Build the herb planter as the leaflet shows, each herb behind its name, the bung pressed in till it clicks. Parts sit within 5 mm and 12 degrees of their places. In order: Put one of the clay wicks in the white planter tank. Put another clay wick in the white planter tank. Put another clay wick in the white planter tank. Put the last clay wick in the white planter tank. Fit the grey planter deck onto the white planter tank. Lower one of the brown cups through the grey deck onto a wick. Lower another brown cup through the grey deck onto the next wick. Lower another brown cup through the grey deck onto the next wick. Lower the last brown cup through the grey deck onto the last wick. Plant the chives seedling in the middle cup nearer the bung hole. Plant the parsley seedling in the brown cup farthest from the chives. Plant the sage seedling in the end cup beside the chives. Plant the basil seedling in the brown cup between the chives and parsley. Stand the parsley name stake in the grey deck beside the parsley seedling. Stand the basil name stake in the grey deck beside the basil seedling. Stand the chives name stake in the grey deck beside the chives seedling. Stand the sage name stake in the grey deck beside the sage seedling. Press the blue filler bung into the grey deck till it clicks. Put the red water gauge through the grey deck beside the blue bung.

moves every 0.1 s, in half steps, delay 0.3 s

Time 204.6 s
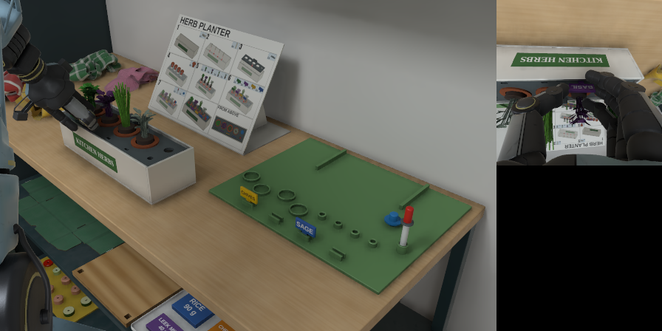C530 R400627529528586543427490568044t500471675i530519676m500538679r470518675e418495417

R514500512476500524500
R510500510484500518500
R506500504490500512500
R502500500
hold
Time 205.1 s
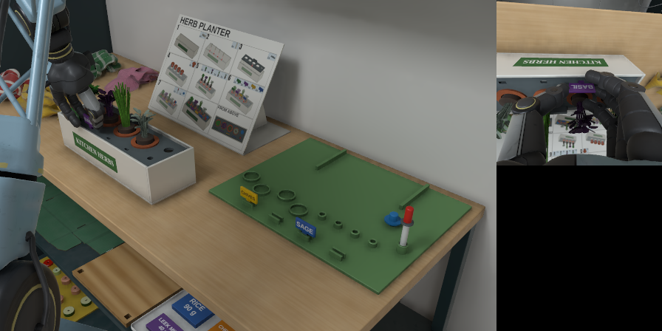C530 R403627531509597524429490570044t500470676i530519676m500538679r470518675e435501423

R502500500
hold
R502500500t500510498m500483497
R502504500t500503499m500494499
R502506500t500499500m500501500
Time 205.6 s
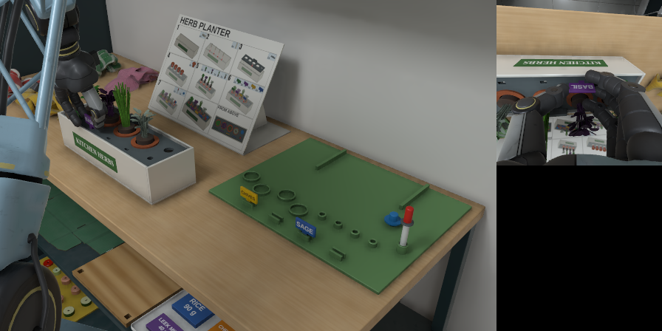C530 R403627531508597522429490570044t500471676i530519676m500538679r470518675e437501424

Ri500501500r500501500
R500502502t500499500i500502500r500502500
Rt500499500m500500499
Rt500497500i500504500m500502500r500504500
R498498500t500493500i500511501m500505500r500510501
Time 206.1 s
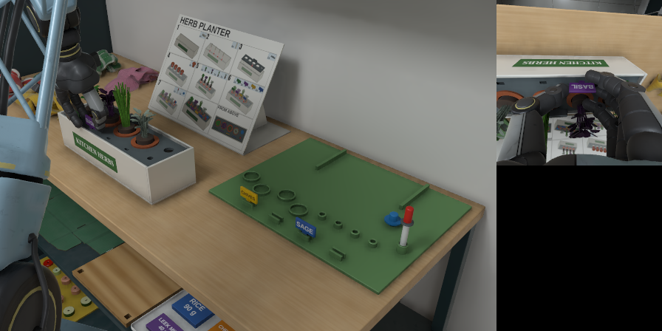C530 R403628532508597522429490570048t500469676i530519676m500540679r470519676e437502425

Ri500517502m500504500r500513502
Rt500496500i500513502m500501500r500511502
R500500502i500507501r500507501
Rt500498500i500503501m500500499r500506501
Rm500500499
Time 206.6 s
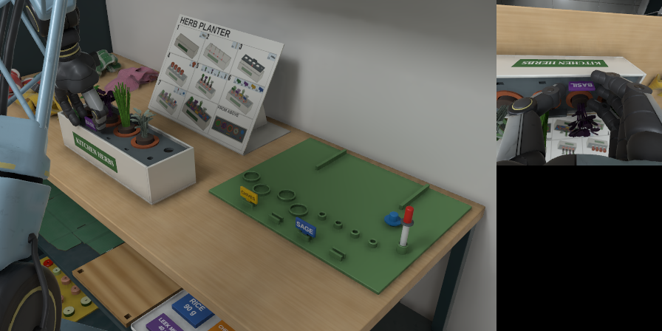C530 R403628532508597522429490570058t500463676i530535678m500544679r470532677e437502425

Ri500502501m500499500
Ri500502500m500498500
Ri500502500m500497500r500501500
Rm500497500
R500500498m500497500
R492498492i500501500m500497500
R486494486m500497500
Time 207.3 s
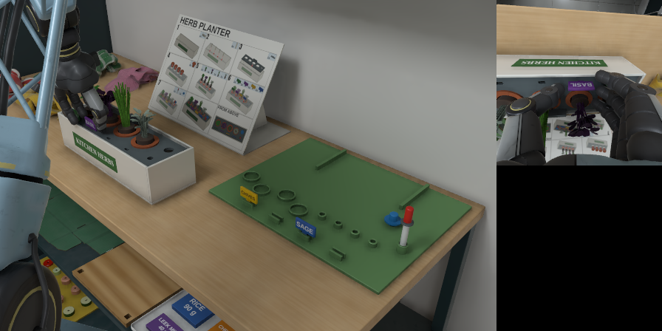C530 R403628532508597522429490570056t500461676i530537678m500541678r470537678e437502425

R484480484
R490466484i500499500
R498444472
R511428456
R531428436500498498500
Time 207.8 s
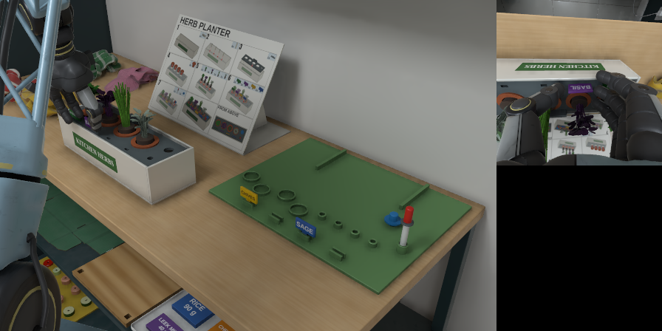C530 R400624529508597522429490570054t500461676i530538678m500538678r470537678e436499422

R553442423498498498500t500499500i500501500r500501500
R571458421e533450416
R585468427
R597480435496500498500
R601486441
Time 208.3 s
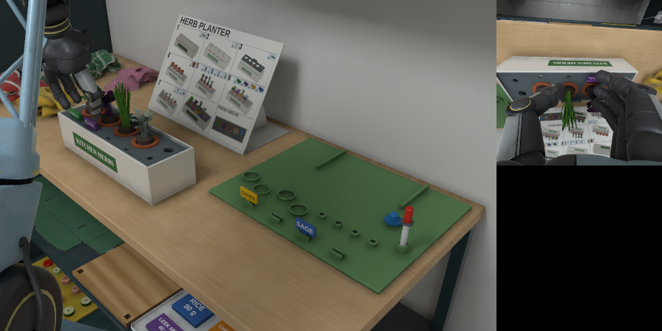C530 R409608513509597523429490569054t500461676i530538678m500538678r470538678e440486403

R605494447496500498500
R611502454
R611510458
R611518462496502498500
R609524463
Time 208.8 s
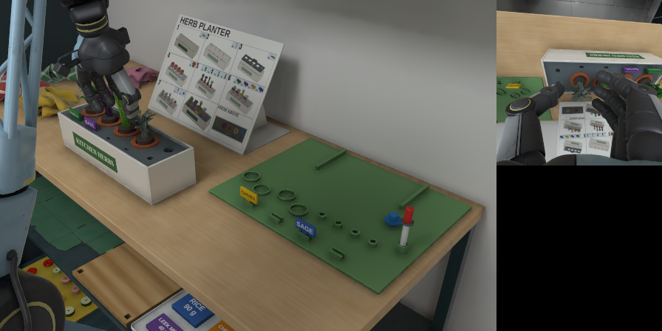C530 R436605498509597522428492569054t500460676i530538678m500538678r470538678e447478386

R608530469496502498500
R606536469
R604542471496502498500
R602548473
R600552475e552518513
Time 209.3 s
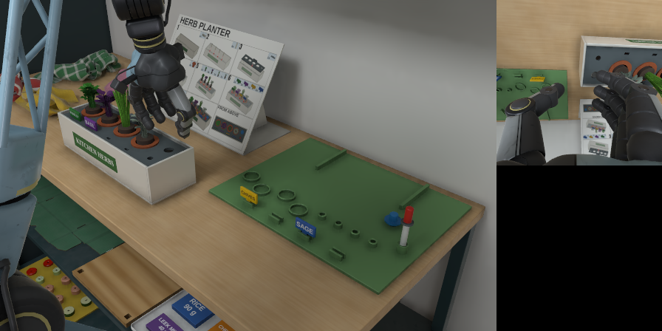C530 R464612489510598519429494570054t500460676i530538678m500538678r470538678e454478381

R600558475498500498500e554522515
R596562477498502498500e552526521
R578570483498502498500e548528527
R562570485
R538560491
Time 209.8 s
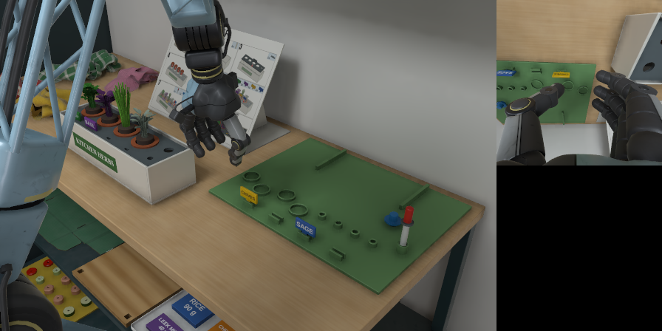C530 R492628482511598516430496571054t500460676i530538678m500538678r470538678e467483385

R518542494500500498500
R504524498
R500514500
hold
hold
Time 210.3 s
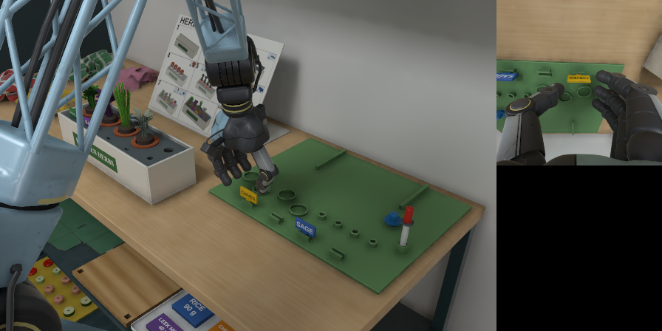C530 R499640480512598516430497571054t500460676i530538678m500538678r470538678e475488391

hold
R502514500500500498500
R502526502t500501500i500499500m500499500r500499500
R500530502t500503500m500498500r500498500
R498522500t500501500m500499500r500499500
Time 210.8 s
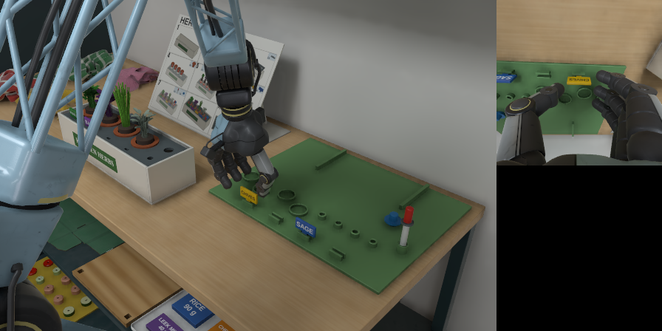C530 R499641480513598516430498571054t500460676i530538678m500538678r470538678e474489392

R500514498i500499500
R500508500t500502500i500498500m500498500r500498500
Rt500505500i500495500m500495500r500495500
R500500498t500509500i500492500m500491500r500491500
R502500498t500501500i500490500m500499500r500495500
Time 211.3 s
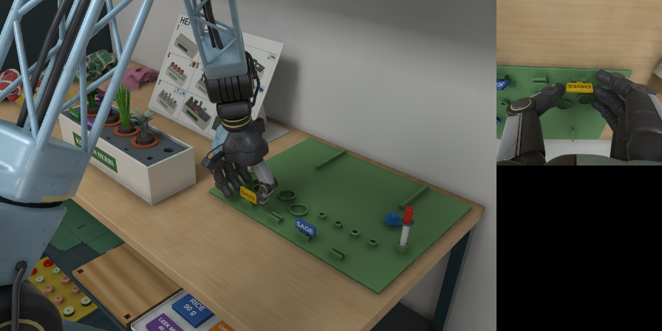C530 R499647480513598516430498571051t500462676i530537678m500536678r470537678e475491396

R504500496t500499500i500495500r500495500
Rt500502499i500499500m500498499r500499500
R502500498t500509498i500499499m500494499r500497499
R502500498t500516496i500496498m500491498r500494498
Rt500520495i500493498m500488498r500492498
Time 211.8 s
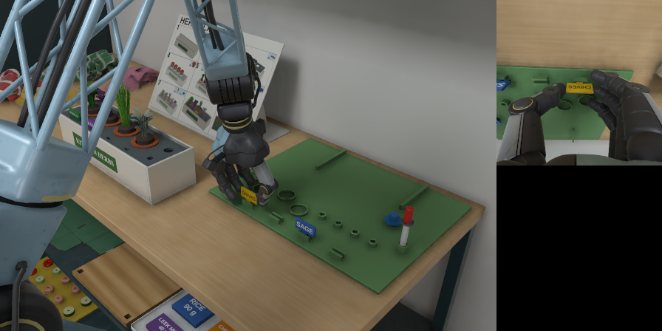C530 R500647479513598516430498571048t500464676i530528678m500535678r470529678e475491395

Rt500517495m500486497
Ri500495499m500482496r500495499
Ri500496499m500479495
hold
R500498500i500498500m500478495r500498500
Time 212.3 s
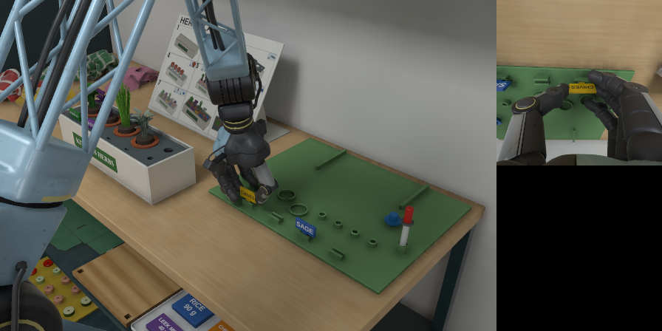C530 R500647479513598516430498571044t500471675i530522676m500539679r470521676e475491395

R500486500
R500472500
R496456500
R486444500502500498500
R458434503504498496500
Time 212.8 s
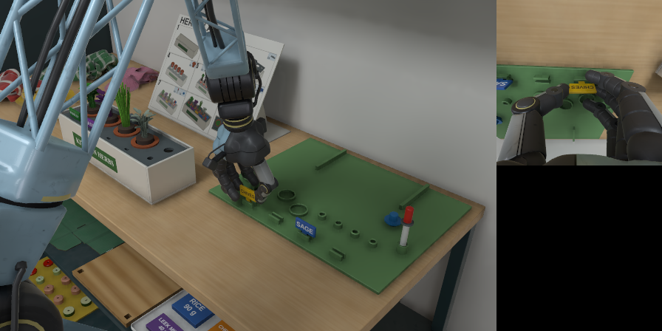C530 R500644479513598516430498571044t500471675i530519676m500539679r470518676e475490393

R430432503506498496500
R408440505506498494500
R398450507508498492500
R390458510508498492500
R388462510508498492500
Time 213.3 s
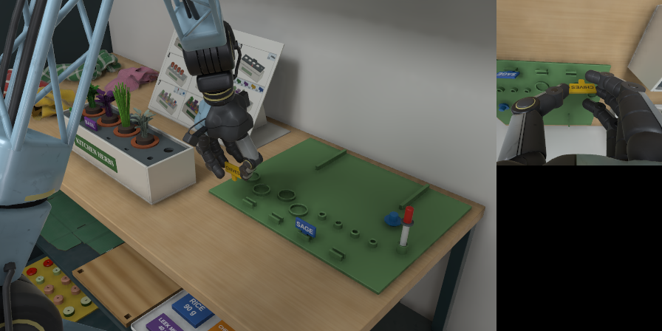C530 R485627480517596521429497570044t500471675i530518676m500539679r470518676e462481384

R390466512508498492500
R388470514508498492500
R390472518508498494500
R390474522510498494500e460496499
R390478530510500492500e464502510
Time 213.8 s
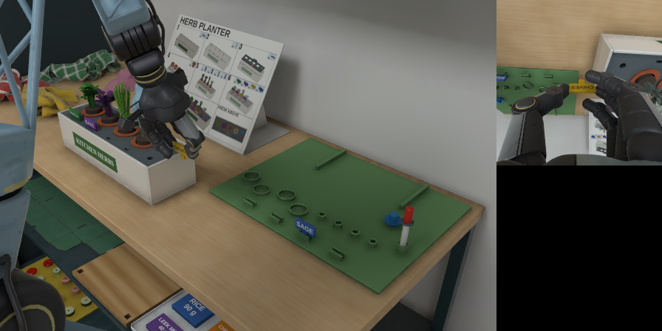C530 R456618484524593529427497569044t500471675i530518676m500539679r470518676e443475380

R391482539510500492500
R395488551510500492500
R405492561510498490500
R417500577510500490500
R431508587510500492500
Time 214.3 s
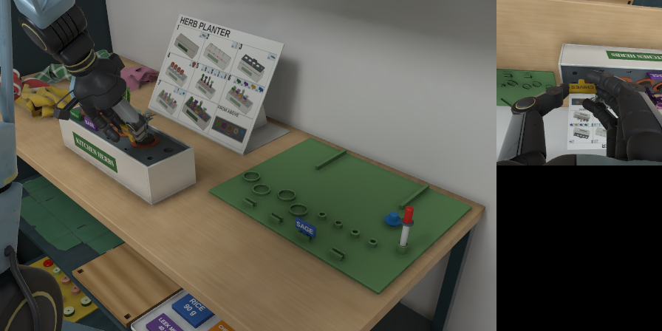C530 R431613493529589536427496568044t500471675i530518676m500539679r470518676e433476383

R451524583510500492500
R469536570508500494500
R483540546506500496500
R494536522
R502524504
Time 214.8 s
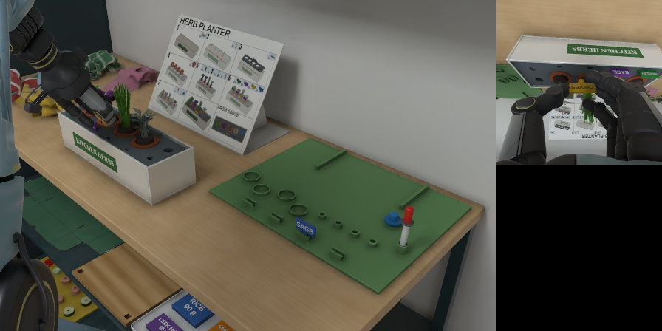C530 R414618514536583542427497569044t500471675i530518676m500539679r470518676e425485402

R502514500
R502506500
R500502500502500500500t500512497m500477494
hold
hold
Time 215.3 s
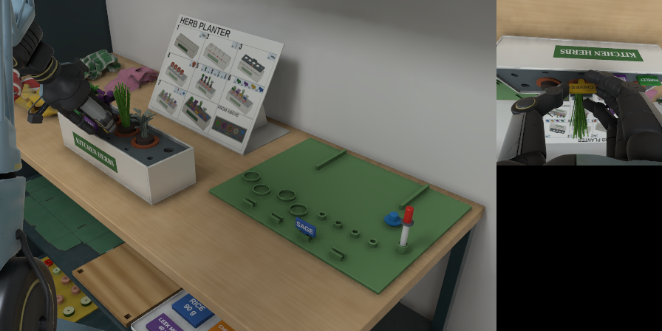C530 R414623516537582543427497568044t500471675i530518676m500539679r470518676e423488407

R504508498504500502500
R506516496508500504500
R506518496
R500512498
R498508498
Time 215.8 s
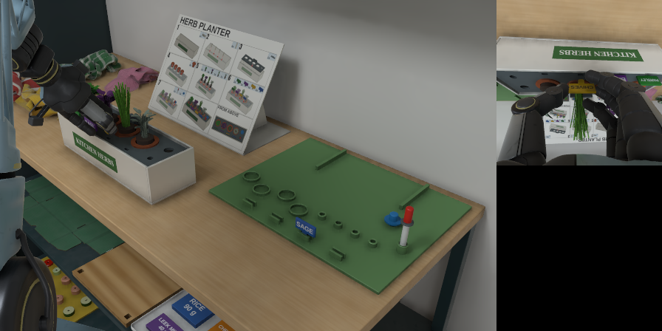C530 R415625516535581547427493568044t500470675i530518676m500538679r470518676e423488407

R498506498
R498504496
R498504496
R496502496
R498502496498500502500
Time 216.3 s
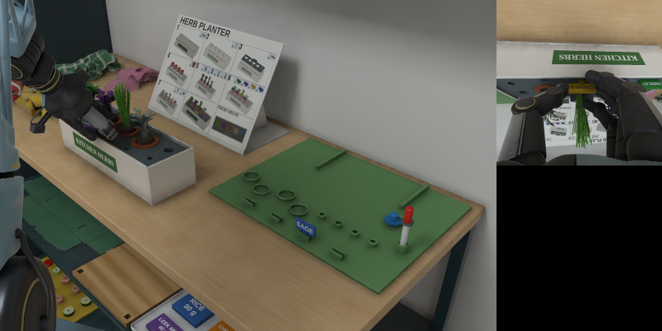C530 R414627515535581547427492568044t500471675i530518676m500538679r470518676e422489408

R502500500490500510500
R508496506480500520500
R512496510476500526500
R514498512474500526500
R512500512474500526500
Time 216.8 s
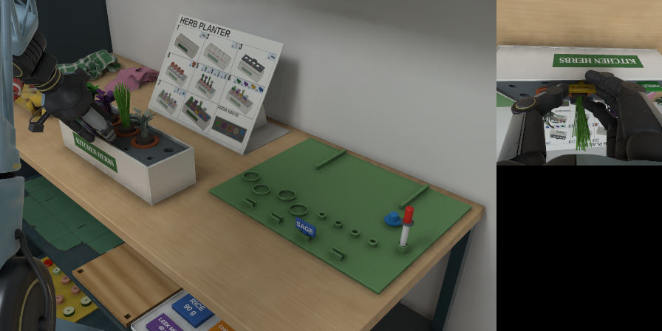C530 R414627515528588539428492569044t500471675i530518676m500538679r470518676e426489408

R512504512476500526500
R510504508484500518500
R506502504490500510500
hold
hold
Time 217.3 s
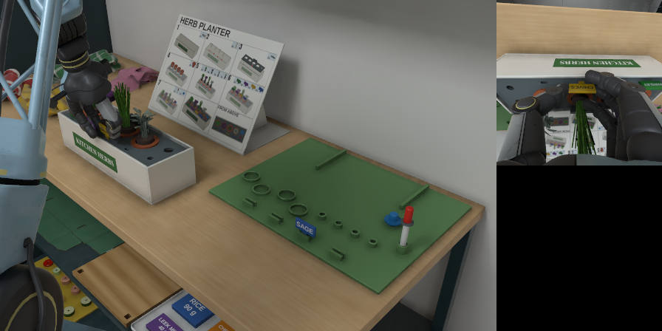C530 R416627517512597523430492571044t500471675i530518676m500538679r470518676e443494414

R502500500
hold
Rt500510497m500483496
R502500500t500503499m500494499
Rt500499500m500501500
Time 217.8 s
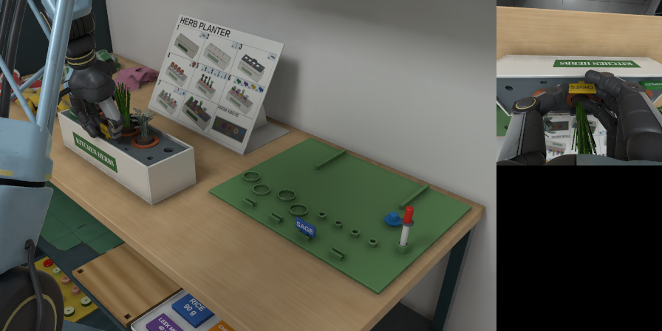C530 R416627518510597521430492571044t500471675i530518676m500538679r470518676e445494414

Ri500501500r500501500
R500500502t500499500i500502500r500502500
Rt500499500m500500499
Rt500497500i500504500m500502500r500504500
R498498500t500493500i500510501m500505500r500510501
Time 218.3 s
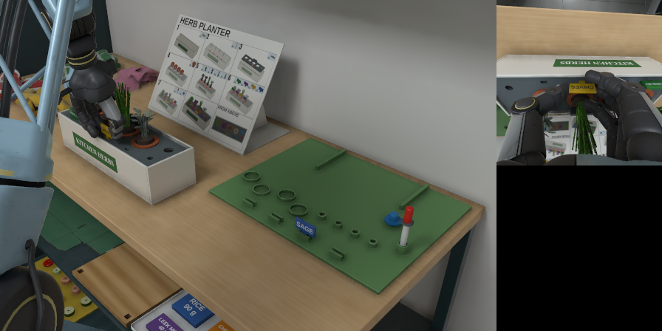C530 R417627518510597521430492571048t500469676i530520676m500540679r470519676e445495415

Rt500493500i500513502m500504500r500513502
Rt500496500i500511502m500501499r500512502
R500500502i500507501m500499499
Rt500498500i500505500m500500499r500506500
R500500500i500504500m500499500r500504500
